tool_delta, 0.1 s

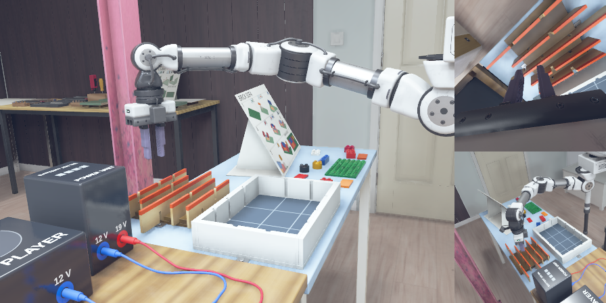R -185 222 958, 0 100 0, 79 0 61, 24. Base. Camera 385, -1 23 97, 100 4 0

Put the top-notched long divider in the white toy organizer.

R521505517500500542500 B500500500
